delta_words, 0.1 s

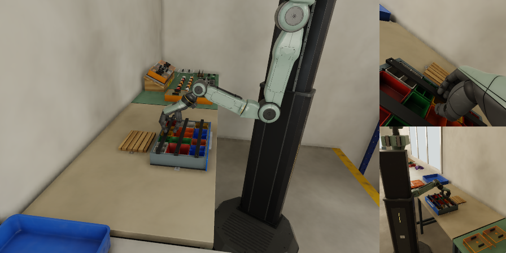R -76 559 1118, -6 100 -1, -99 -6 11, 24, tips 19 35 149, 31 78 151, 8 78 150, -13 48 80. Base. Camera 653, 2 43 90, 100 -4 0

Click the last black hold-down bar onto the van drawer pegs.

R left 14 up 7 away 12 tipright 2 open 6t500500500i500505502m500506503r500500500 B500500500
